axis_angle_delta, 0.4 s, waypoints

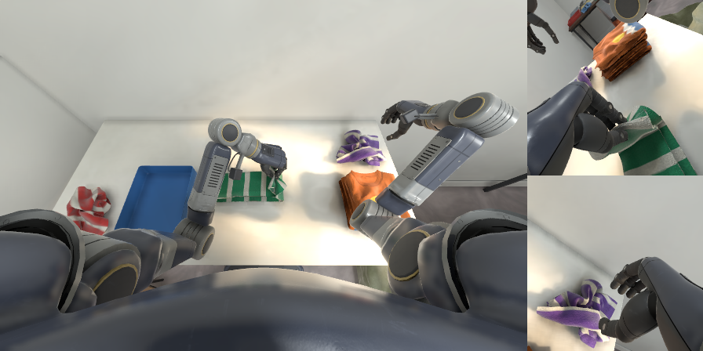R 499 -405 233, 15 0 -99, 99 -1 15, 47, tips 15 16 124, 21 77 126, 4 77 125, -12 78 122, -27 80 109. L 382 -40 137, 0 -12 -99, 2 99 -12, 2, tips 16 -34 126, 25 -51 126, 3 -51 127, -13 -47 122, -28 -49 110. Base. Head 0 62. Camera 98 -2 665, 47 0 -88, 0 -100 0

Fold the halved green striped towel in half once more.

right position: 0.0 0.0 0.0; gripper: 4.6; thumb: 0.0 -0.1 0.1; index: 0.1 0.0 0.0; middle: 0.0 -0.1 0.0; ring: 0.0 0.0 -0.1
left position: 0.1 5.9 -0.1; rotation: -0.98 0.13 0.16 3.4; gripper: 0.0; thumb: 0.1 -2.7 -0.9; index: -0.5 1.4 -0.5; middle: 0.1 0.9 -0.5; ring: 0.0 0.1 0.0; little: 0.1 -0.1 0.0
base: 0.0 0.0 0.0
